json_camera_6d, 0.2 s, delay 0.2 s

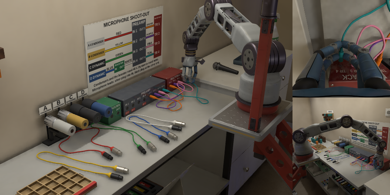R 251 -97 2209, 1 94 33, -56 28 -78, 0, tips 19 -4 146, 18 6 147, -18 11 146, -18 -13 145. Base. Camera 866, 0 -91 -41
{"arm": {"position": [0.251, -0.097, 2.209], "rotation": [0.827, 0.176, -0.534, -0.562, 0.282, -0.777], "gripper": 0.000, "thumb": [0.019, -0.004, 0.146], "index": [0.018, 0.006, 0.147], "middle": [-0.018, 0.011, 0.146], "ring": [-0.018, -0.013, 0.145]}, "base": [0.000, 0.000, 0.000]}

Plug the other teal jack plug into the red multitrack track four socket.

{"arm": {"position": [0.241, -0.101, 2.215], "rotation": [0.826, 0.179, -0.534, -0.563, 0.283, -0.776], "gripper": 0.000, "thumb": [0.018, 0.014, 0.136], "index": [0.018, -0.022, 0.130], "middle": [-0.018, -0.015, 0.133], "ring": [-0.018, 0.011, 0.133]}, "base": [0.000, 0.000, 0.000]}
